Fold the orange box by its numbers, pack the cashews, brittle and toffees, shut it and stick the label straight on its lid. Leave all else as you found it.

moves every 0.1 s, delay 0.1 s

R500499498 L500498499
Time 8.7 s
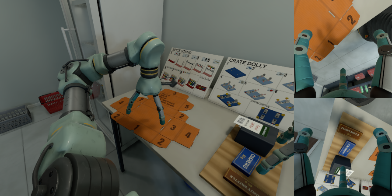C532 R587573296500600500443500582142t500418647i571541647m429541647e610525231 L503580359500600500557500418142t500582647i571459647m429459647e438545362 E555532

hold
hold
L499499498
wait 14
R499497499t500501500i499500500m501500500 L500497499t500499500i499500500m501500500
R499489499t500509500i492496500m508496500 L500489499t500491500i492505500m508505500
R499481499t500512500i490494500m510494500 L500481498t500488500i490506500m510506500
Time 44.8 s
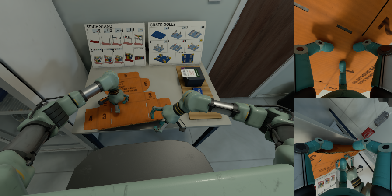C554 R512658326437577492425436481049t500467634i528516634m472516634e611601299 L458673363500600501409500541050t500533633i528484633m471482633e416602306 E494554

R498498524
R495491528498501501500 Li509496506
R489487530 Lm497499504
R482486528
R475487523t500501499 Lm497500504
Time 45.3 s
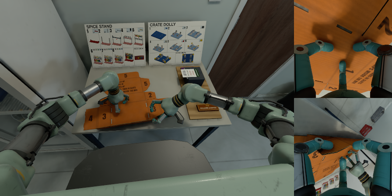C554 R510657337434574489427433488049t500467634i528516634m472516634e607601303 L457672363500600501409500541050t500533634i528484633m471482634e416602306 E494554

R469489517
R466493509
R464496501 Lt500500502i509495505
R465500493 Lm496500503
R467503487 Lm496501503
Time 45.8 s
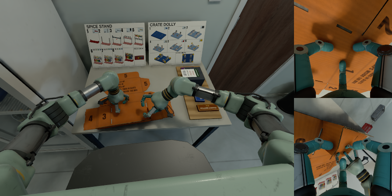C554 R498653342434574489427433488049t500467633i528516634m472516634e596601311 L458672362500600501409500541050t500533634i528484633m472482634e416602306 E494554

R472506480t500501500
R478508476 Li509495505
R487508473
R494508474 Lm496502503
R498506479 Li509494505
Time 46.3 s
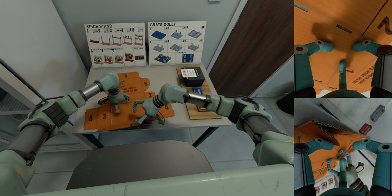C554 R488656333434574489427433487048t500468633i528516634m472516634e591605311 L458672362500600501409500541050t500533633i528484633m472482633e416602306 E494554

R500503488
R502494502 Lm496503503
R504484515 Li509494506
R511471523
R516463524499500499500t500499501 Lm496504503
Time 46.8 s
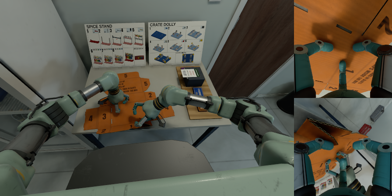C554 R489654332434574489427433487048t500468633i528516634m472516634e592606311 L458673363500600501409500542050t500533634i528484633m472482633e416602306 E494554

R516465531500500495500
R513473539501500490500
R511485547502500486500 Li509493506m496504503
R511494551503500484500
R513503551503500484500 Lt500500502m496505503
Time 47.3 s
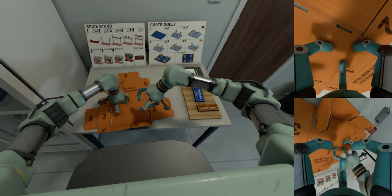C554 R496643347443581490420442487049t500467634i528516634m472516634e592593319 L458673363500600501409500542050t500533634i528484633m472483633e416602306 E494554

R517511551503500485500
R520517549502500487500 Li509493506
R521522546502500487500
R519526544502500488500 Lm497502503
R516529542503500487500 Li509493506m498501503
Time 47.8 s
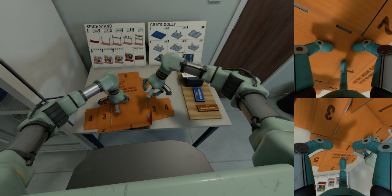C554 R504649368461592493410460485049t500467634i528516634m472516634e581586326 L458673362500600501409500542049t500532633i528484633m470486633e416602306 E494554

R514533539503500488500 Lm498500503
R512535535503500488500 Lm498499503
R509527524
Lm499498503
Lm499498503
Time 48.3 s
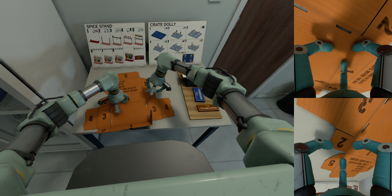C554 R510663383475597495405475484049t500467634i528516634m472516634e565588329 L458673362500600501409500541049t500532633i529483633m470486633e417602306 E494554

Lt500502502m499497503
hold
R500500500500500499500 Lm500496503
hold
Lm500495503
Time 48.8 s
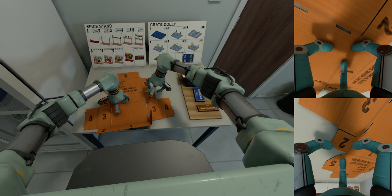C554 R511663383476597496404476484049t500467634i528516634m472516634e563588329 L458673362500600501409500541049t500532633i529483633m471486633e416602306 E494554

Lt500503502
hold
Lm500494502
R499499499 Li508494507
Lm501493503
Li508495507
hold
Lt500504503
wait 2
R499511500 Lt500503502
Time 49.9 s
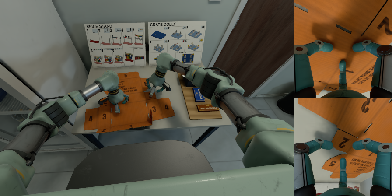C554 R510663383476597496404476484049t500467634i528516634m472516634e563588329 L458673362500600500409500541049t500532633i529483633m473483633e417602306 E494554

R499522500 Lm498496503
R498526500 Lm498497503
R497520500 Lm497497503
R494511499 Lm497498503
R491503498
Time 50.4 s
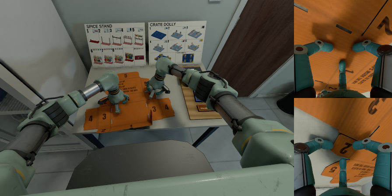C554 R510670383476597495404476484049t500467634i528516634m472516634e558592328 L458673362500600500409500541049t500532633i529484633m473482633e417602306 E494554

R492494498500500504500 Lm496498503
R493486498499500508500
R493478498498500512500t500502499 Lm496498503
R491473498497500514500t500504498 Lm496499503
R484468497496500518500t500506498 Lt500502502m495499503
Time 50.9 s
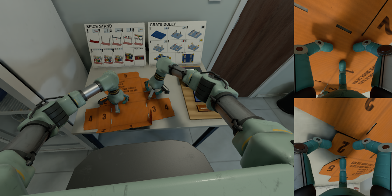C554 R508668383470595495406470484051t500463635i528516634m472516634e560592328 L458673362500600500409500541049t500533633i529484633m473483633e416602306 E494554

R477467495496500521500t500507498
R473474494496500521500t500508498 Lt500501502i508493507
R471484494497499518500t500509498 Li509493508
R472493494497499515500 Li509492508m495499504
R474498494497500514500t500500503 Lt500500503m494499504
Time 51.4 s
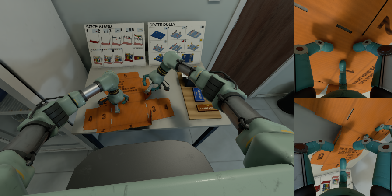C554 R500655382447584491417446486045t500472629i528516634m472516634e565592328 L457673362500600501409500542049t500533633i528484633m473483633e416602306 E494554

R471504494498500512500t500495505 Lt500500502
R467510493498500509500t500493506
R464513494500500504500t500495503 Lm494500503
R465518493500500499500t500496502
R469523494502500492500t500497501
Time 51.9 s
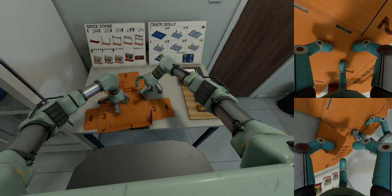C554 R488657380435575489426434487047t500469634i528516634m472516634e558597326 L458672362500600500409500542049t500532633i528484633m473482633e416602306 E494554

R475526495502500487500 Lm493501503
R483522497503500486500t500499500 Li510492507
R491513498502500490500
R500495499499500503500t500499500
R507478500497500515500t500499500e526503501 Lm493501503
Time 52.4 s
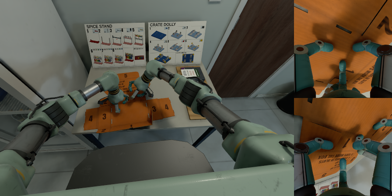C554 R479666379447584491417446486049t500467634i528516634m472516634e545596326 L458673362500600500409500542049t500532633i528484633m472483633e417602306 E494554

R518464502497500516500e544500503
R527457503499500508500
R536460501500500499500t500501500 Lm493502503
R543468500501500492500 Li511492507
R547481496502500489500
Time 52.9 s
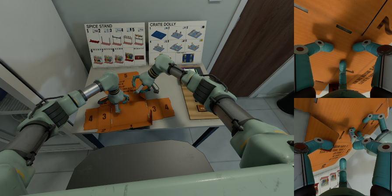C554 R486653379437577489424436487049t500466634i528516634m472516634e561594327 L458672362500600500409500542049t500532633i528484633m472483633e416602306 E494554

R550493492502500487500
R551502486502500486500
R551507482502500486500
R550511479502499486500 Lm492503503
R547513478502499487500 Lt500500502
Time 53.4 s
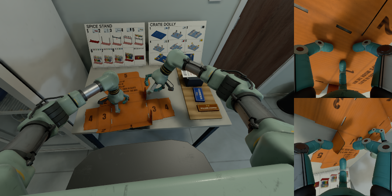C554 R508649375453588493414452485049t500467634i528516634m472516634e580589325 L458672362500600500409500542049t500532633i528484633m472483633e416602306 E494554

R544517478502500487500e532495488
R542521476501500488500 Li512491506
R540526475501500488500
R536527475501500489500 Lm494501503
R525520482
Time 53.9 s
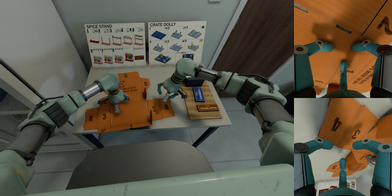C554 R528658365470595495406469484049t500467634i528516634m472516634e595588320 L457673362500600500409500542049t500532633i528483633m470485633e416602306 E494554

Lm495500503
R503503498 Lt500501502m496500503
hold
R499500500 Lm497499503
hold
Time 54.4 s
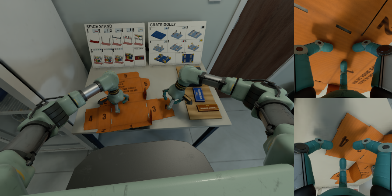C554 R535663361476597496404475484049t500467634i528516634m472516634e599590317 L457673362500600501409500542050t500532633i528483633m469485633e416602306 E494554

R499506500 Li512492507m498499503
R498517500
R497524499 Lm499498503
R497522499
R495514499 Lt500502502
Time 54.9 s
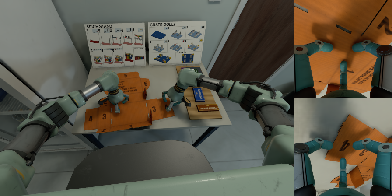C554 R534669360476597496404475484049t500467634i528516634m472516634e597592316 L457673362500600501409500541050t500532633i529483633m470485633e416602306 E494554

R492507499 Lm499498503
R491498499500500501500 Lm500497503
R493490499499500505500
R493481499499500509500t500501500
R492473499498500513500 Lm500497503
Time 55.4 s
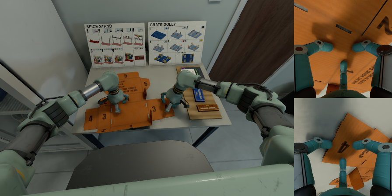C554 R532670360473596495405473484051t500464635i528516634m472516634e596594316 L457673362500600501409500541050t500532633i529483633m470485633e416602306 E494554

R487468498497500516500t500505498 Lm501496503
R478464496496500520500t500506497 Li511492507
R468466494496500524500t500508497
R459473492496499526500t500510497 Li510492507m501495503
R460489493497499520500t500509499 Lt500502502
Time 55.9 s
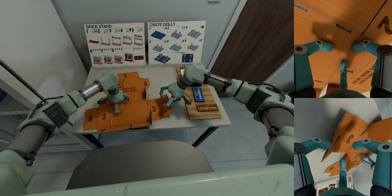C554 R526656359450586492415449486049t500466631i528516634m472516634e601592313 L457673363500600501409500541049t500532633i530484633m471485633e415602306 E494554

R473508495498499508500
R485509497499500500500t500498504
R487493497500500498500t500496504 Lt500503502i509492507
R482476496t500497503
R473469495t500498502
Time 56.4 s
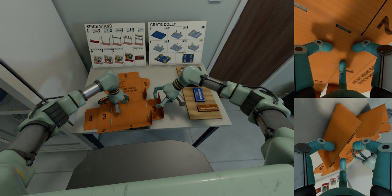C554 R516654357442581490420441487047t500470633i528516634m472516634e599595313 L458673362500600500409500541049t500532633i529483633m473483633e416602306 E494554

R465473494t500499501 Lm499497503
R460478493t500499500 Lm498497503
R457484493 Li508492507
R456488492
R456492492 Lm498498503
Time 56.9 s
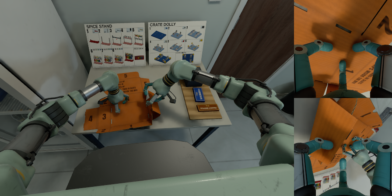C554 R502645355442581490420441486049t500467634i528516634m472516634e593592319 L458673362501600501409500541049t500532633i529484633m472483633e416602306 E494554

R457496492
R458502492t500501500
R460508493 Lm497498503
R466512494
R474514496t500500499 Li507492507
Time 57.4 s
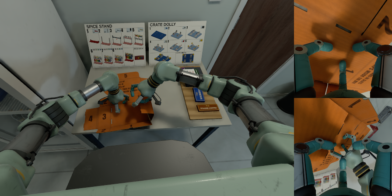C554 R484645352442581490420441486048t500468634i528516634m472516634e581593323 L458673362501600501409500542049t500532633i529484633m472483633e417602306 E494554

R489507498
R507495501500500498500t500498500
R523482504501500497500
R534472504501500495500
R540466501501500493500
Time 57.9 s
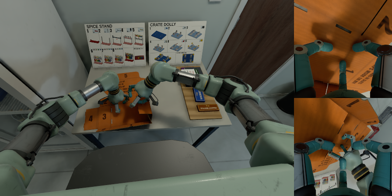C554 R484643351444583491419444486048t500468633i528516634m472516634e578593324 L458673362501600501409500542049t500532633i529484633m472483633e417602306 E494554

R543461497501500491500 Lm496499502
R537466495501500491500t500499501
R523478496 Lm496499503
Rt500501500 Li507492508
Rt500501500
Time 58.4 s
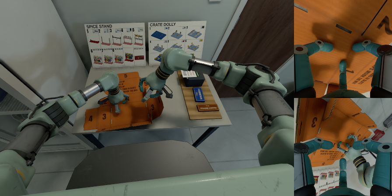C554 R499631350453588492413453485049t500467634i528516634m472516634e590580325 L458673362500600500409500542049t500532633i529484633m472483633e416602306 E494554

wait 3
Li507491507
R498500501
hold
hold
Lt500502502
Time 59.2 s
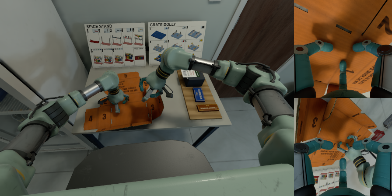C554 R499631351454588492413453485048t500467634i528516634m472516634e590580326 L458673362500600500409500542049t500532633i528484633m472483633e417602306 E494554

Li508491507
hold
R499499500 Lm497499503
R495505493502495495500t500497505i508505510m492505510
R488514480506485487500t500484512i511507511m489507511
R481524468509477480500t500481511i516509510m484509510
R478529462511473476500 Lt500501502
R478530461512472475500 Li508490507
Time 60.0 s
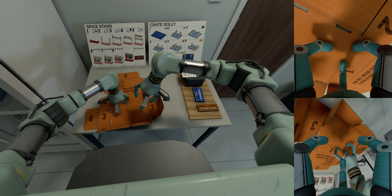C554 R496636344469595491411468467081t500451646i542524645m458524645e583579329 L457673362500600500409500542049t500532633i529484633m472483633e416602306 E494554

R478530460512471475500
R482524468510476479500t500499500
R489515480
R496516492 Li508491507
R500531498 Lt500502502m497500503
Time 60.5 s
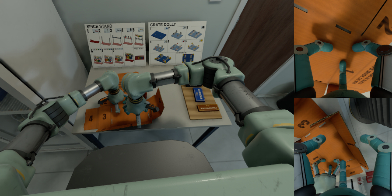C554 R490647331500600500423500437089t500447647i546526646m454526646e560577334 L458673362501600500409500542049t500532633i528483633m471483633e417602306 E494554

R500542501
R500542504500500500500
R498533513
R496524525
R495519530500500500500 Lm497501503
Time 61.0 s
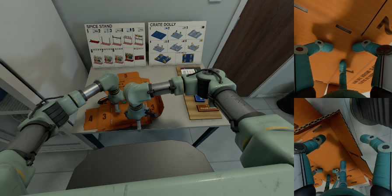C554 R489662333500600500423500436089t500447647i546526646m454526646e557587331 L458673362500600500409500542049t500532633i528483633m472483633e417602306 E494554

R495517525499500500500
R497518515498500500500 Lt500503502
R498519508496500500500
R500516505496500499500 L497506493
L495488493
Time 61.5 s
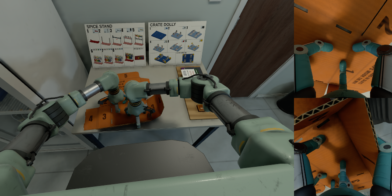C554 R487669341500600497423498436090t500447646i549527646m456526646e553592329 L458673362500600500409500542049t500532633i528484633m471484633e417602306 E494554

Ri496499501 L490471492500499499500i510491506
Ri495499501m497500501 L486457493500497497500t500499500m501500500
Rt500499501m496500502 L480450488501492492500t500498499i497504497m503500498
Ri494498502m495500502 L475450478501486486500t500499498i493508494
Ri493497502m494500503 L472455469500481481500t500500499m502500498
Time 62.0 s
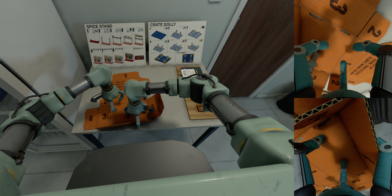C554 R487669341500600496423498436090t500447646i549528646m457527645e553592328 L453659358505600501407505537055t500533635i534478638m470484635e407597305 E494554

R502512499m493500502 L473462462499478476500i496504497
Ri493497501 L480472459498478475500t500500501
R502512500498500499500m492500501 L489482457497480475500
Rm491500502 L498490455497483476500
R503512500i497499500m490501502 L503495451496485476500t500500499
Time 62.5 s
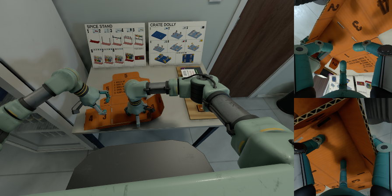C554 R487669342500600496423498436087t500447647i544526647m458526646e553592329 L445645342537592506407537507050t500533635i528483634m472484633e382593286 E494554

Rm489501502 L506497447496487476500e471508437
Ri498499499 L507498442496488476500t500500499
Rm488501501 L506499450496490480500
Ri499500499m487501501 L504499469
Ri501500500m486501501
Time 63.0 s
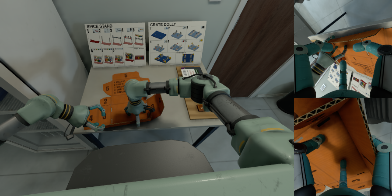C554 R487669342500600497423497436086t500447647i543525646m458526647e554592329 L448644320564576511425565489049t500533633i528483634m472484633e369595259 E494554

L502500499499500498500
Ri501500500m485502500
Ri501501500m484502500
Rm483502500
hold
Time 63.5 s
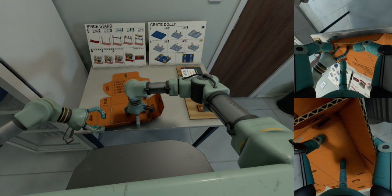C554 R487669342500600497423498436090t500447647i545526646m454526646e553592329 L448644319566574511427567487049t500533633i528483634m472484633e368595256 E494554

Ri500500501m488502501
Rt500500501 L501500501
Rm492501501 L500501501
Rt500503500i495497500m503499501
Rt500506499i491495499m511496500
hold
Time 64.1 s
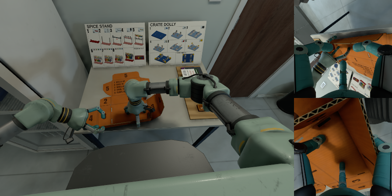C554 R487669342500600497423498437095t500447647i547527647m448528646e553592329 L448644319566574511427567487049t500533633i528483634m472484633e368595256 E494554

Rt500505500m510495500
hold
hold
Rt500502501i499499501m507496501 L500518502
Rt500501501i501500501m506497501 L499536505
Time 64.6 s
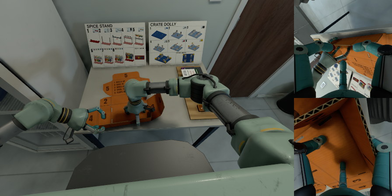C554 R487669342500600497423498436087t500450646i541524646m450528646e554592329 L448644318566574511427567487049t500533633i528483634m472484633e368595255 E494554

Rt500500501i502501501m505498501 L496541510
Rm504498501 L494531517
Ri501501500m503499501 L493515525
Rt500499501i501501500 L496504531
L502497534
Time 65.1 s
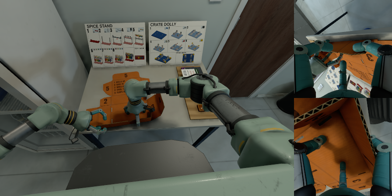C554 R487669342500600497423498436089t500450646i544525647m450528646e554592329 L446657323566574511427567487049t500533633i528483634m472484633e373601257 E494554

Rt500501500i498499500m505498501 L510495534
Rm504498501 L519495530
Ri499500500 L527496525
Rt500501501 L533497516t500499500
L536499507
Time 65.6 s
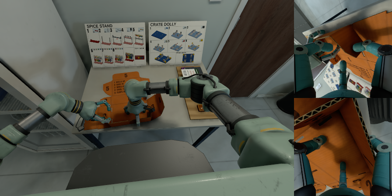C554 R487669342500600498423498436089t500450646i543525646m450529645e554592329 L451656337566574511427567487050t500533633i528483634m472484633e379604269 E494554

L535500496
L533501487
L527502481
L521502479
L514501483
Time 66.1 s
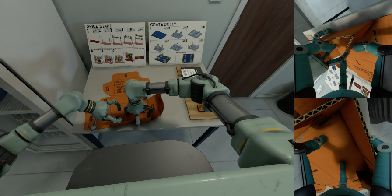C554 R487669342500600498423499436089t500450646i544525646m450529645e554592328 L464656335566574511427567487049t500533634i528483634m472484633e384608272 E494554

L507499490
L498493503
L490485515500500501500
L480475524500500504500
L474469526499500508500
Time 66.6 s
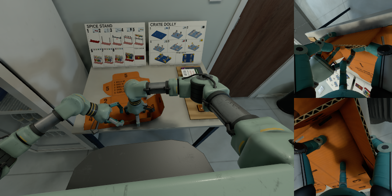C554 R487669342500600498423499436089t500450646i544525646m450529645e553592329 L466655333566574511427567487049t500532634i528483634m472484633e384608272 E494554

L469472527498500513500
L467480529497500516500
L465493533497500516500
L465503536497500515500
L466513539497500514500
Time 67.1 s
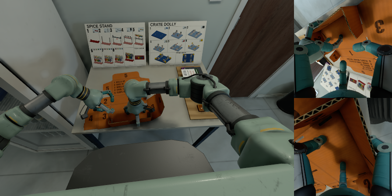C554 R487669342500600498423499436089t500450646i544525646m450529645e553592329 L453646345552585509416553486049t500532633i528483634m472484633e382596282 E494554

L467518540498500514500
L469522539498500514500
L471524537498500513500
L475530535498500513500
L479533531498500512500
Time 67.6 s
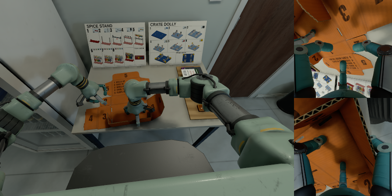C554 R487669342500600498423499436089t500450646i544525646m450529645e554592328 L438654361534594505407535485049t500532633i528483634m472484633e390593294 E494554

L486525521
hold
hold
hold
hold
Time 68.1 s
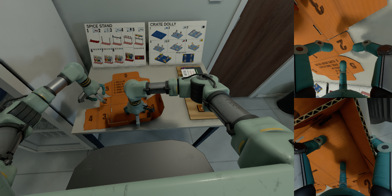C554 R487669342500600498423499436089t500450646i544525646m450529645e553591328 L431663370525597503404525484049t500532633i528483634m472484633e399595300 E494554

L502511501
L502522501
L503525501
L503520500
L506510501
